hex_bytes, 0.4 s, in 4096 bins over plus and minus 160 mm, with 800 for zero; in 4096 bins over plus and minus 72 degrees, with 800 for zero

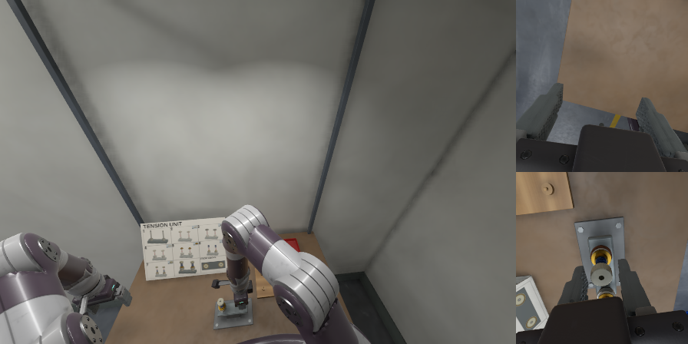R -65 822 291, 0 100 0, 18 0 -98, 40. L -514 728 241, 0 100 0, 97 0 23, 94. Base. Camera 965, 0 56 83, 100 0 0

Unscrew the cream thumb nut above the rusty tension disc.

8017FB8067FD803800E298047FF802800800800000800800800
